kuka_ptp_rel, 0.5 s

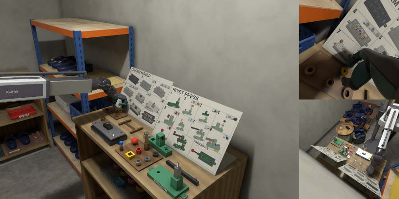R joints -12 79 218 -5 -42 8, 829 168 43, 0 0 -100, 99 11 0, 40, tips 15 20 122, 23 75 123, 6 75 123, -9 32 78, -18 33 70. Torso joints 696. Base. Camera 252 -1070 704, 50 76 -40, 84 -55 1

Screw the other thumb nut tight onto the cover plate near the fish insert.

PTP_REL {A1 -0.07, A2 -1.12, A3 2.6, A4 -0.18, A5 1.11, A6 0.26}
GRIP(38.0)
SET_thumb({thumb_x -0.1, thumb_y 1.5, thumb_z 0.2})
SET_index({index_x 0.0, index_y -2.0, index_z 0.0})
SET_middle({middle_x 0.0, middle_y -1.5, middle_z 0.0})
